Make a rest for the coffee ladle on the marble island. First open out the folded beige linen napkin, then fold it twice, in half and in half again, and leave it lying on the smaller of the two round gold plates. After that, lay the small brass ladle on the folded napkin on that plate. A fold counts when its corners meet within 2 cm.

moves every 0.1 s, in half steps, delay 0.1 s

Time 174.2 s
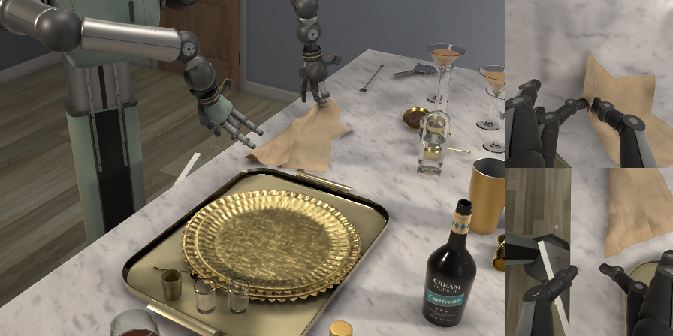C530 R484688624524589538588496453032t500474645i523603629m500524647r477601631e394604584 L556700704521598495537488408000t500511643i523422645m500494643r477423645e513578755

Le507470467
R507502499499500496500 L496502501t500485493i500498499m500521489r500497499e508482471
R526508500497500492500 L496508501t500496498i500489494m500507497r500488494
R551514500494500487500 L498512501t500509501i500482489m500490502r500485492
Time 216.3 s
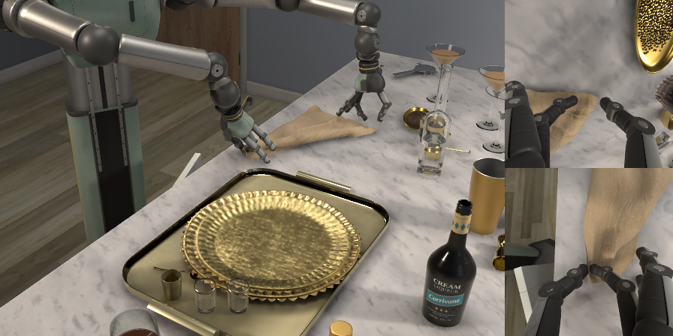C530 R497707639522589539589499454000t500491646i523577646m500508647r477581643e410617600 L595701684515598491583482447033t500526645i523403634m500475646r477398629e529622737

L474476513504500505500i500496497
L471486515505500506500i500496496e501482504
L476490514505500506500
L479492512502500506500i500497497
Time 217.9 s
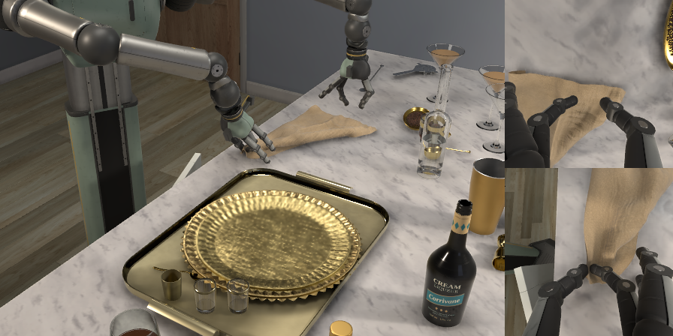C530 R497707639522589539589499454000t500491646i523577646m500508647r477581643e410617600 L580695692503600498584496446033t500526645i523398629m500475646r477398629e527610744

L485494510501500502500e500502503
Re509506511 L482496509e498508504
L482498509501500502500
L483496508501500502500
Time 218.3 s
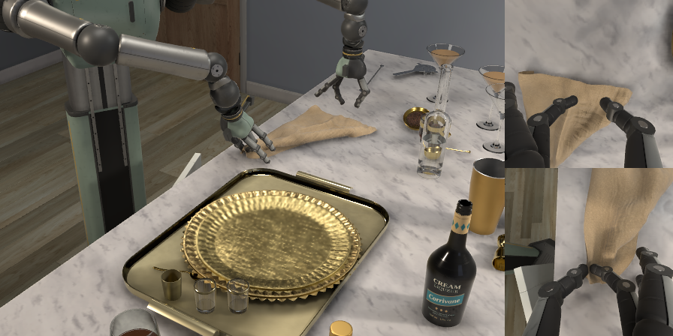C530 R497707639522589539589499454000t500491646i523577646m500508647r477582643e410617599 L577694694502600499584497446033t500526645i523398629m500475646r477398629e526609746

L480500513502500503500
L457504526
L434508542
L423508548
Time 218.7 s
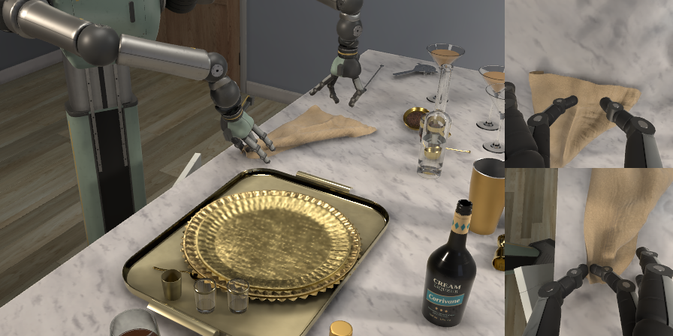C530 R497707639522589539589499454000t500491646i523577646m500508647r477581643e410617599 L570695699501600500584499446033t500526645i523398629m500475646r477398629e522603753

L428508544
L445508533
L463504521
L480502510
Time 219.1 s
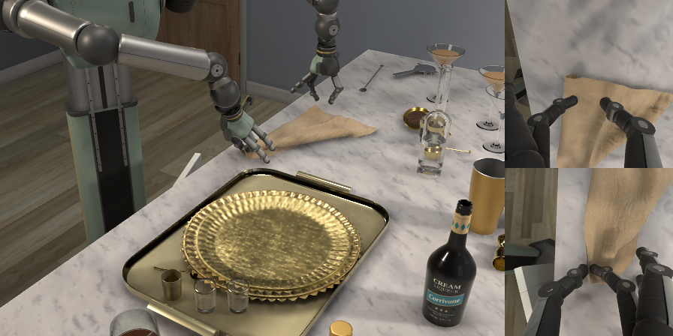C530 R497707639522589539589499454000t500491646i523577646m500508647r477582643e410617600 L557697707501600500584499446033t500526645i523398629m500475646r477398629e515595761

hold
hold
hold
hold
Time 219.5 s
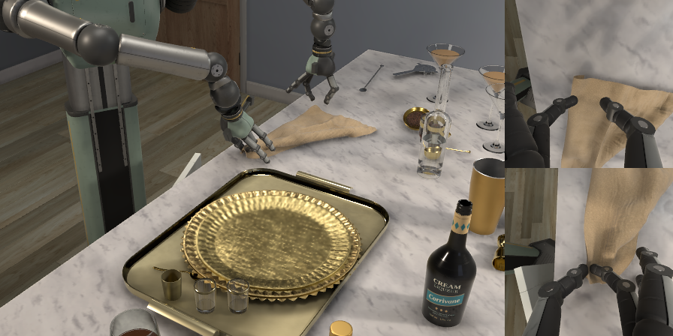C530 R497707639522589539589499454000t500491646i523577646m500508647r477582643e410617600 L556697708501600500584499446033t500526645i523398629m500475646r477398629e515595761

hold
hold
L500498500
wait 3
L497504500
L497516500
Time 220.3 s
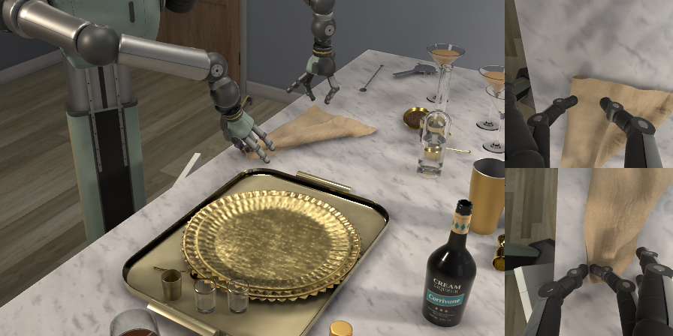C530 R497707639522589539589499454000t500491646i523577646m500508647r477582643e410617600 L556698707501600500584499446033t500526645i523398629m500475646r477398629e515595761

L499528498500500503500
L499532498
L498532497
L498530497
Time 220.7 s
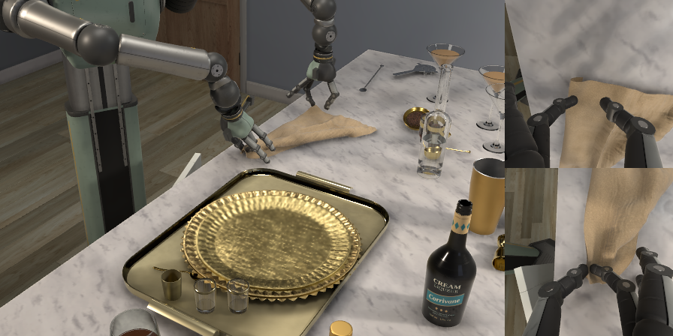C530 R497707639522589539589499454000t500491646i523577646m500508647r477581643e410617600 L556704707499600500584501446033t500526645i523398629m500475646r477398629e517597759

L499526498
L497520500
L497512500500502500500
hold
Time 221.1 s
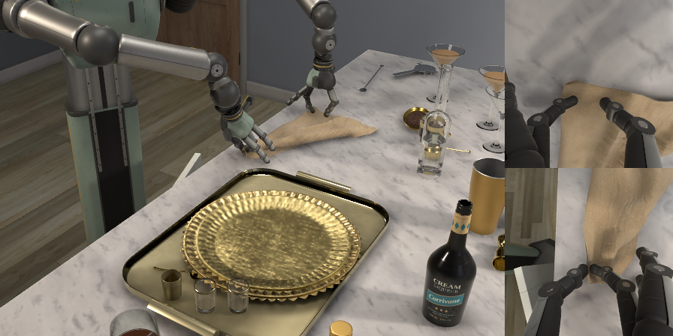C530 R497707639522589539589499454000t500491646i523577646m500508647r477582643e410617600 L556708707500600500584500446033t500526644i523398629m500475646r477398629e519599757

L496506501501500502500t500496499i500502502m500505499r500501501
L498504501t500493499i500504504m500510498r500504504
Lt500491498i500506505m500513497r500506505
L496502501i500506505r500507506
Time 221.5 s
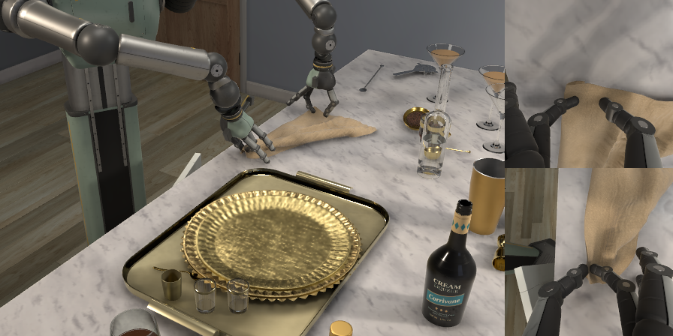C530 R497707639522589539589499454000t500491646i523577646m500508647r477582643e410617600 L556709706499600500584501446023t500522643i523400631m500482644r477400631e519599757

Lt500496500i500506505m500503500r500506505
Lt500509503i500494495m500489504r500495495
Lt500511503r500495495
Lt500513503i500495495r500493494
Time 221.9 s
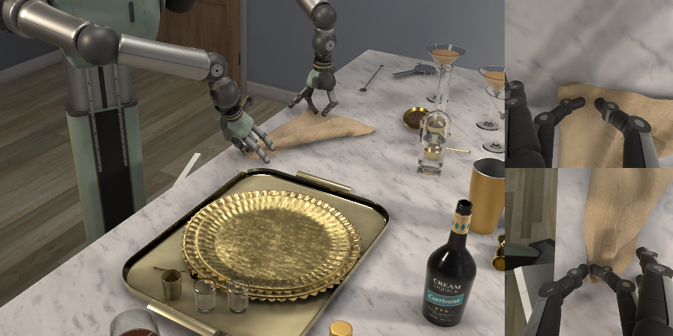C530 R497707639522589539589499454000t500491646i523577646m500508647r477581643e410617600 L556709707499600500584501446018t500519643i523401633m500483645r477403634e519599757

Lt500512503i500497498m500492502
Lt500511503i500497498m500492502r500494495
L498502501499500498500t500511502i500497498m500491501r500498498
L498504501498500497500t500510502m500492501r500499499
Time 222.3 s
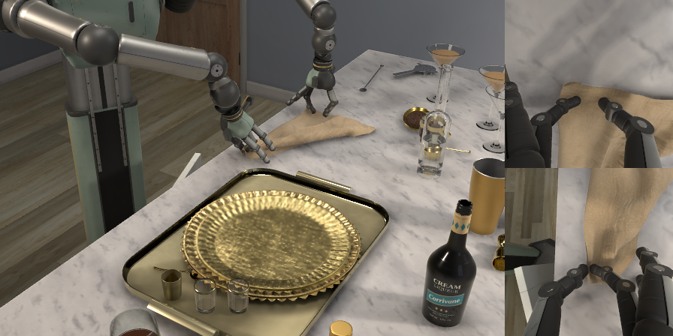C530 R497707639522589539589499454000t500491646i523577646m500508647r477582643e410617600 L556708707499600500584501446028t500525645i523398629m500479646r477398630e518599758

Lt500509502m500492501
L498502501m500492502r500498498
Lm500491502
L499502498m500492502
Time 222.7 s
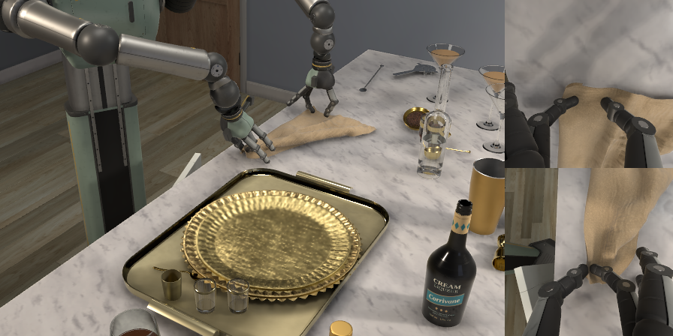C530 R497707639522589539589499454000t500491646i523577646m500508647r477582643e410617600 L556708707501600499584499446034t500528645i523397629m500476646r477399631e518598758

hold
Lt500506501
Lm500492502
L497502500499500498500t500505501
Lm500492503
Lt500502500
Lt500497499
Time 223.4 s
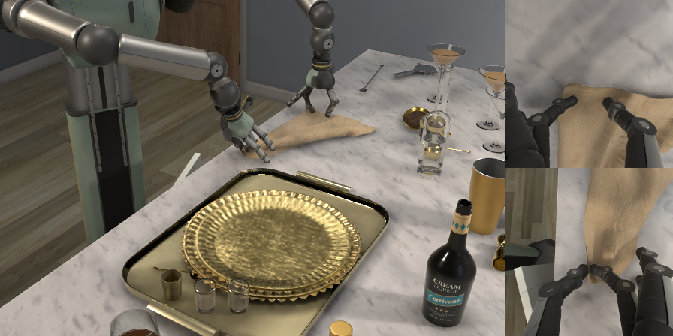C530 R497707639522589539589499454000t500491646i523577646m500508647r477582643e410617600 L556708707501600499584498446039t500532646i523397629m500474646r477399631e518598758

Lt500495499m500494502
Lt500495499
hold
Lm500495502
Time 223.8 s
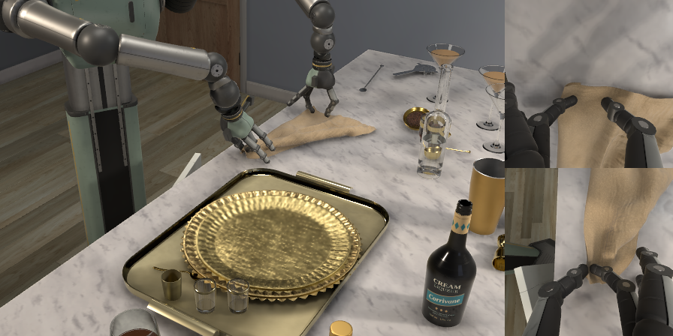C530 R497707639522589539589499454000t500491646i523577646m500508647r477582643e410617600 L556708707501600499584499446034t500527645i523397629m500475647r477399631e518598758

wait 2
Lm500495502
L497504500500500500500
Lm500495502
hold
L497502502
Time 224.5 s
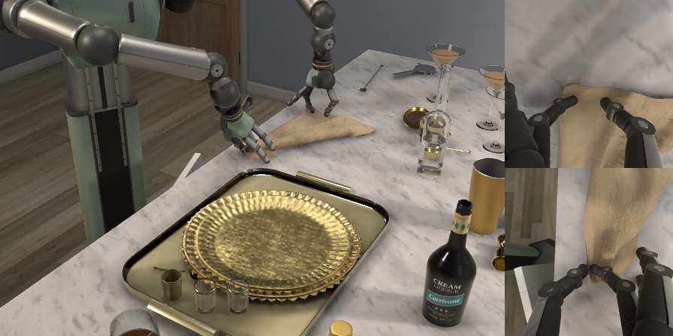C530 R497707639522589539589499454000t500491646i523577646m500508647r477582643e410617600 L556708707500600500584499446034t500527645i523397629m500475647r477399631e518598758

Lm500496502
L496504501500500500500
Lm500496501
Lm500496501
Lt500497500m500502500r500498498
L497502500t500495500m500505500
Lt500495500m500505500
Lt500495500m500505500
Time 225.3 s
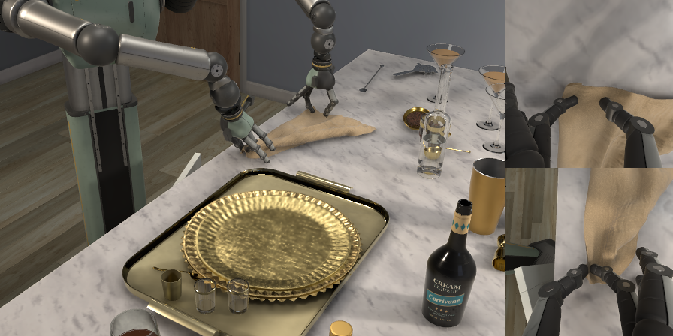C530 R497707639522589539589499454000t500491646i523577646m500508647r477582643e410617600 L556708707500600500584500446028t500524645i523397629m500478646r477400631e518598758

Lt500495500m500505500
Lt500495500
Lt500495500m500504500
L498502501t500495500m500504501
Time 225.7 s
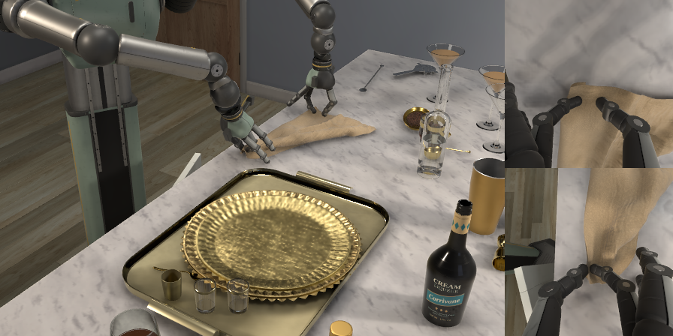C530 R497707639522589539589499454000t500491646i523577646m500508647r477582643e410617600 L556708707500600500584500446018t500518645i523397629m500483646r477400631e518598758

Lt500495500
Lt500495500m500503501
Lt500494500m500504501
Lt500494500m500504501
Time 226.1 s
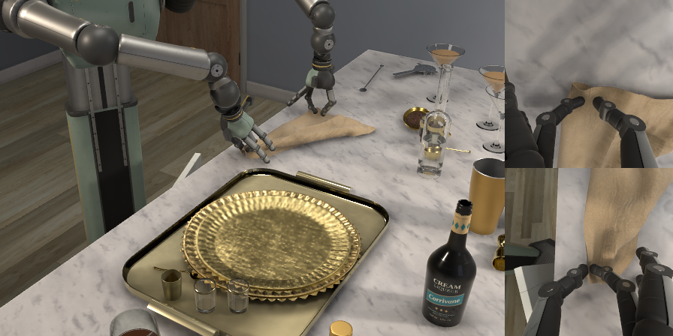C530 R497707639522589539589499454000t500491646i523577646m500508647r477582643e410617600 L556708707500600500584499446009t500514645i523397629m500487646r477400631e518598758

Lt500494500m500504501
Lt500493499m500500501
Lt500492497i500501501m500509497r500498498
Lt500484492i500505504m500522489r500501501
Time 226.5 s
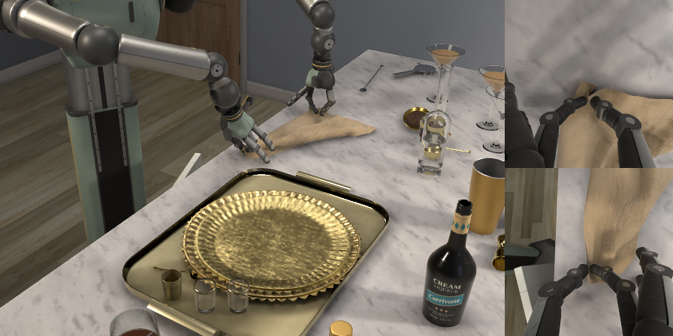C530 R497707639522589539589499454000t500491646i523577646m500508647r477582643e410617600 L556708707501600499584499446003t500510646i523397629m500489647r477400631e518598758

Lt500478487i500506505m500532481r500504503
Lt500478487i500506505m500532481r500506505
Li500506505m500531481r500507505
Li500506505r500507505
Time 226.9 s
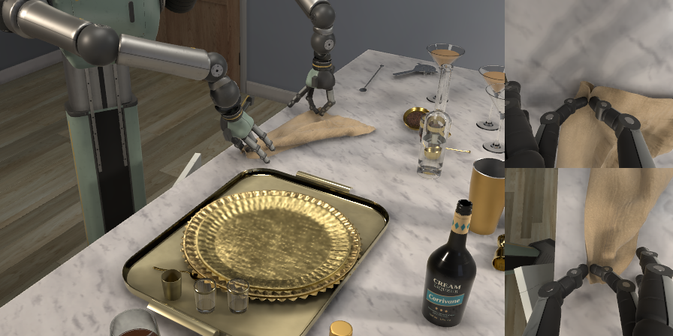C530 R497707639522589539589499454000t500491646i523577646m500508647r477582643e410617600 L556708707501600499584499446000t500509645i523403634m500491646r477405635e518598758

Li500507505r500506504
Li500507504r500506504
Li500507504r500505503
L497496502i500507504r500504502
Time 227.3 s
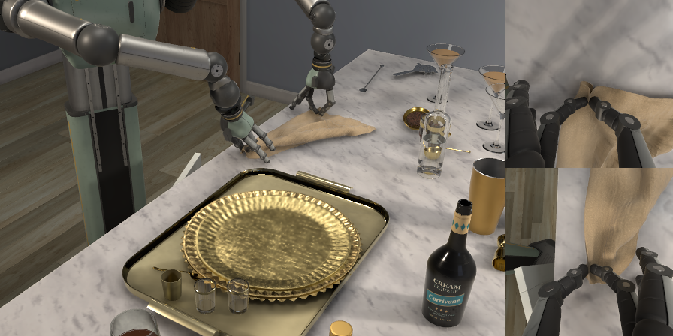C530 R497707639522589539589499454000t500491646i523577646m500508647r477582643e410617600 L556708707501600499584499446000t500509645i523412640m500491646r477412641e518598758

L494478505i500507504
L492454506i500506503r500503501
L489430509r500504502
L486422511501502502500i500503501r500504502
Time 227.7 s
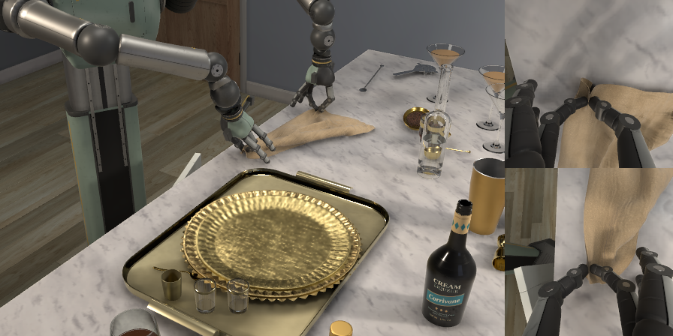C530 R497707639522589539589499454000t500491646i523577646m500508647r477581643e410617599 L555702707501600499584499446000t500509645i523419644m500491646r477417643e515594761

L487434510i500503501r500504502
L492456506
L495478504r500503501
hold
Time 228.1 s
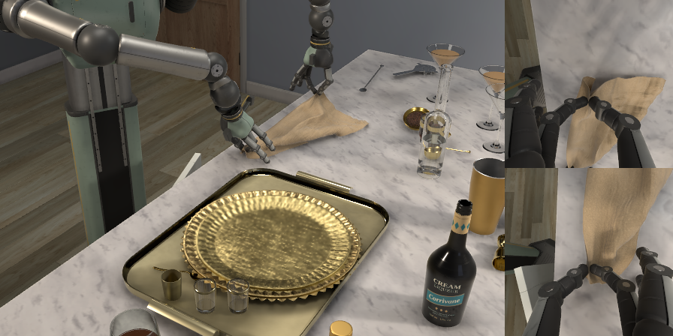C530 R497707639522589539589499454000t500491646i523577646m500508647r477582643e410617600 L553690709500600500584500445000t500509645i523422645m500491646r477421645e512590763

hold
hold
hold
R497482502502500499500 L497484502e500490497
R497458500 L494466502500498500500e494476499
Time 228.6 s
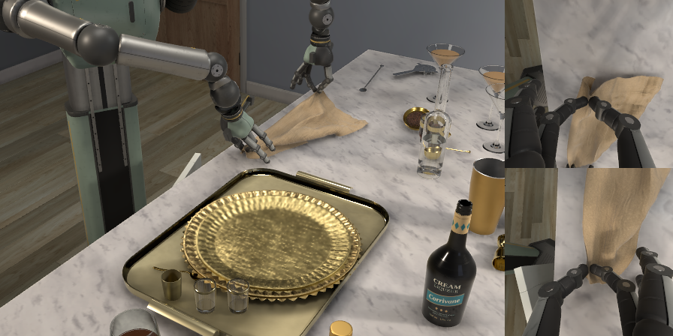C530 R497706639522589539589498454000t500491646i523577646m500508647r477580644e410617599 L553689709500600500584500445000t500509645i523423645m500491646r477423645e512589763

R500428497501500494500t500522488m500468481r500497501 L491446505499498498500e486464501
R500408497499500493500t500516492i500499500m500476488 L489432506e477448500
R502394496498500491500t500513494m500481491 L488422507498500497500e469436499
R503392495498500491500 L489420506498500494500e464442503
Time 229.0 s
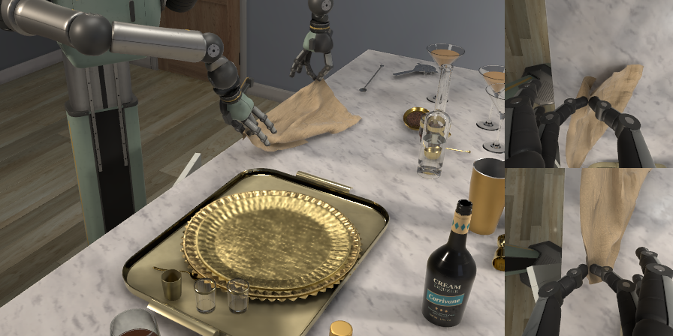C530 R498687639527588539588494454000t500491646i523576646m500509647r477577645e406606595 L552675710501600499584498446000t500509645i523423645m500491646r477423645e506578764

R506392495498500491500i500501500 L489420506496500495500e463456508
R508392494497500492500 L486422508496500495500e459454507
R505392496496500495500r500501500 L481424515e451446506
R498392501 L472428519499500498500e449454507
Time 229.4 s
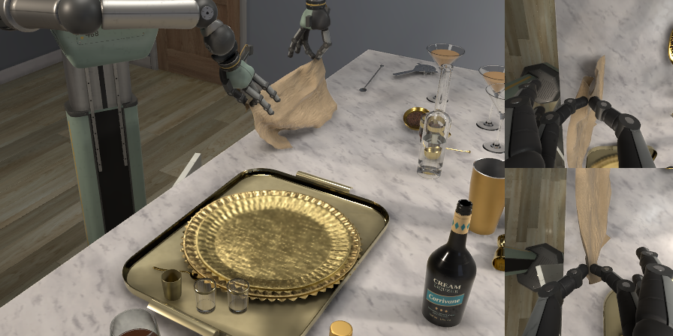C530 R500664637532588536588488454000t500491646i523577646m500509647r477577645e403593594 L550658712505600497584494446000t500509645i523423645m500491646r477423645e496566766

R480396510500500503500 L463430524
R465402520502500509500i500500499 L457434526
R455410527501500512500 L458440528
R455416527501500512500t500515493m500480490 L461444525501500502500
